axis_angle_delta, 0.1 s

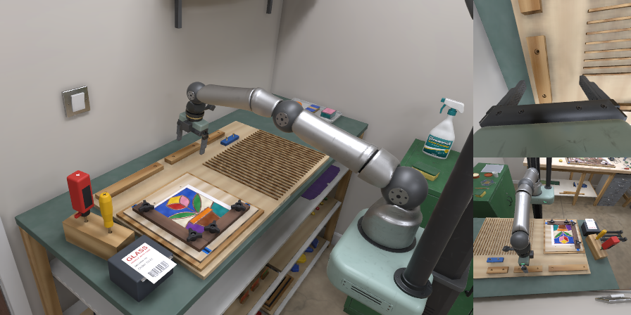R 801 12 80, 13 0 -99, -99 -1 -13, 110. Base. Camera -21 929 762, 47 -72 -51, -80 -59 8

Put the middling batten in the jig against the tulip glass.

position: 0.1 0.1 -2.5; rotation: 0.30 0.95 -0.02 0.7
base: 0.0 0.0 0.0
